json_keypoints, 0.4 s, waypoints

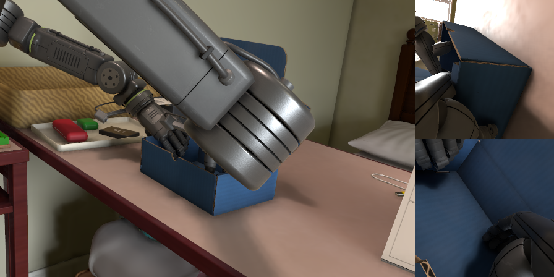R 516 -28 814, 1 0 -100, 92 40 1, 68, tips 11 -4 104, 17 78 105, 3 75 104, -11 79 102, -23 80 90. L 513 127 828, 57 0 -82, 1 100 1, 4, tips 12 -32 103, 17 -48 104, 3 -49 103, -10 -48 102, -24 -51 92. Base. Camera -1 -614 1124, 61 74 -27, 79 -61 10
{"right": {"points": [514.3, -28.2, 933.7, 475.5, -45.2, 813.1, 556.2, -10.4, 814.3], "thumb": [11.2, -3.6, 103.8], "index": [17.2, 78.4, 105.1], "middle": [3.4, 75.4, 104.4], "ring": [-10.6, 78.8, 102.1], "little": [-23.1, 79.9, 89.8]}, "left": {"points": [445.1, 126.7, 926.5, 513.2, 138.8, 827.7, 512.8, 114.5, 827.5], "thumb": [12.4, -31.6, 102.6], "index": [17.0, -48.4, 103.7], "middle": [3.3, -48.8, 103.3], "ring": [-10.4, -47.9, 102.1], "little": [-23.5, -51.4, 91.8]}, "base": [0.0, 0.0, 0.000]}

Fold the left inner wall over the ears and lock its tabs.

{"right": {"points": [513.7, -29.7, 927.2, 474.5, -46.7, 807.2, 553.4, -12.8, 807.3], "thumb": [12.3, 0.3, 104.4], "index": [17.2, 78.6, 105.1], "middle": [3.6, 78.8, 106.8], "ring": [-10.6, 79.0, 102.1], "little": [-23.1, 80.0, 90.0]}, "left": {"points": [444.5, 126.8, 928.9, 513.3, 135.5, 830.5, 512.9, 115.5, 830.5], "thumb": [14.5, -56.5, 90.1], "index": [17.0, -35.2, 98.6], "middle": [3.3, -42.7, 101.3], "ring": [-9.7, -42.6, 100.2], "little": [-23.5, -48.0, 91.8]}, "base": [0.1, 0.0, 0.000]}
